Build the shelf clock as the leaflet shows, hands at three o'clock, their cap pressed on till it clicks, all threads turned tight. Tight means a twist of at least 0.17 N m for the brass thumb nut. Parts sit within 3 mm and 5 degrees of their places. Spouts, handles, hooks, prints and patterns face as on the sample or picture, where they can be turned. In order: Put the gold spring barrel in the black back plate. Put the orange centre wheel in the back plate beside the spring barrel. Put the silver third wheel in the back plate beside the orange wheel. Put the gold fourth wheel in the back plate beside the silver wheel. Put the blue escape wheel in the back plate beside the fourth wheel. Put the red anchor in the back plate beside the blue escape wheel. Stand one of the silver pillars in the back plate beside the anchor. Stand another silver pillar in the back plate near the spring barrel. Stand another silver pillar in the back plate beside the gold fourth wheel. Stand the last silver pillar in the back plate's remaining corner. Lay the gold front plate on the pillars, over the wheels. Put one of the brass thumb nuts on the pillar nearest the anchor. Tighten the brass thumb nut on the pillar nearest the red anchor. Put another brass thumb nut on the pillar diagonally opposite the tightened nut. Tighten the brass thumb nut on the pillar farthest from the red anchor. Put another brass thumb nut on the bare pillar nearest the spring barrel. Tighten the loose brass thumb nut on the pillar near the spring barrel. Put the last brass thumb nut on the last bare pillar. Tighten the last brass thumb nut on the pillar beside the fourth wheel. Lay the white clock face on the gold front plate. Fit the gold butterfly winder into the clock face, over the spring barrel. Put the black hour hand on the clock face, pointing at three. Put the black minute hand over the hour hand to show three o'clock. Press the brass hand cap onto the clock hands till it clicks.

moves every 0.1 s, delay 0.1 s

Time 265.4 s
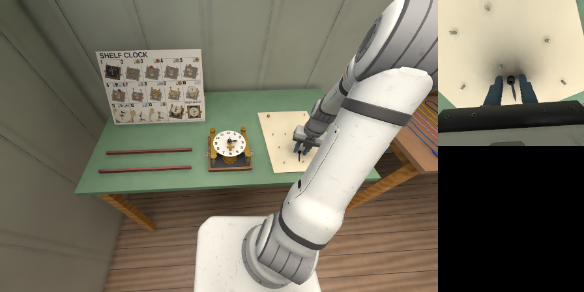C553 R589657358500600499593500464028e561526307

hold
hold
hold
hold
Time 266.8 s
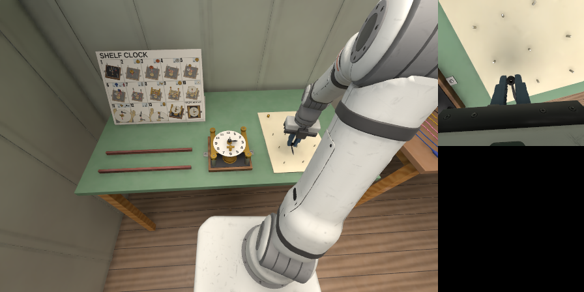C553 R573642358501600499599499485013e550519295

R453486500500482501500
R453486500500482500500
R452486500500482500500
R452486500500481501500
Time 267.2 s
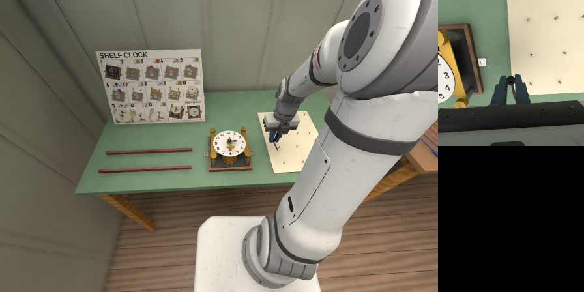C553 R553636358501600499599499512013e543516288

R453486500500481501500
R453486501500481501500
R453486501499482501500
R453486501499482501500
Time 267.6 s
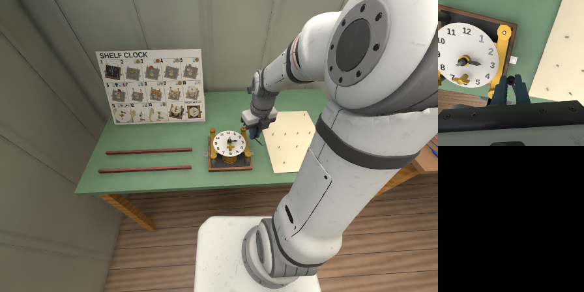C553 R533630358501600500592499539013e538515284

R458488500500483500500
R465492500500486500500
R477501500500491501500
R488509501500492501500
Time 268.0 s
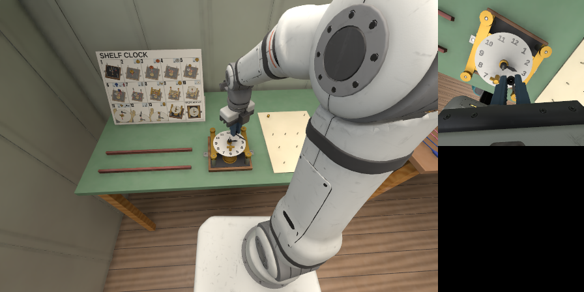C553 R515625358501600499580499560012e534515283

R496509500500476501500
R499504500500457500500
R500500500500448500500
R500499500500446500500
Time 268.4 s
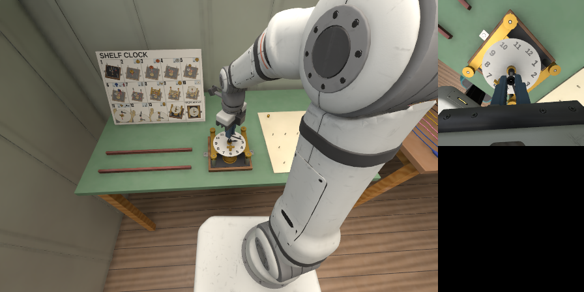C553 R512628358500600499554500584012e533516285

R500500500500446500500
R500500500500446500500
R500500500500445500500
R500499500500445500500
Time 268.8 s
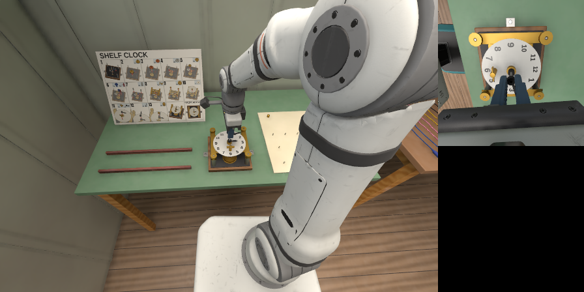C553 R512628358501600499478501597012e533516285

R501499500500445500500
R500500500500445500500
R500500500500446500500
R500500500500449500500
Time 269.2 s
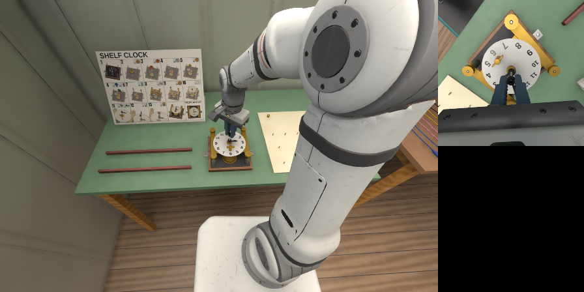C553 R512628358501600499414501551012e533516285

R500500500500467501500
hold
hold
hold
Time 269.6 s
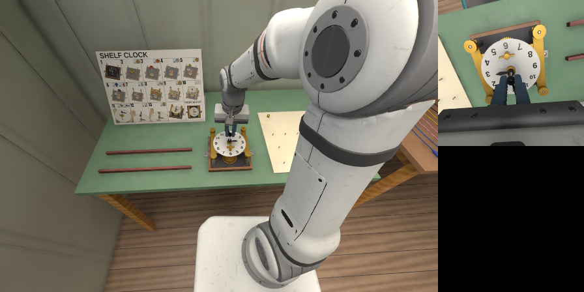C553 R512628358500600499400500505012e533516285

R500500500500502499500
R500501500500505499500
R500502500500507500500
R501503500500507500500
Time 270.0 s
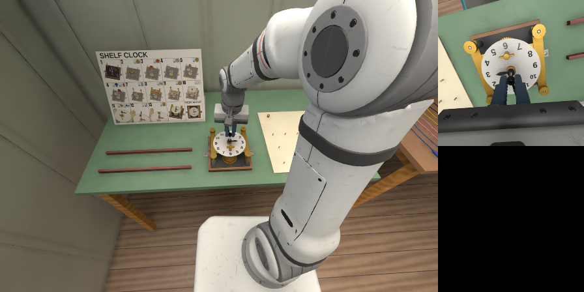C553 R512628358501600499400501508012e533516285

R501504500501505499500
R500505500501503499500
R500507500500502500500
R500509500
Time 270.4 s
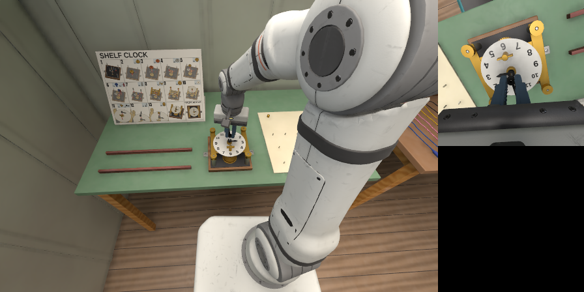C553 R512630358502600500401502516012e533516286

R500511500
R500512499
hold
R500502500
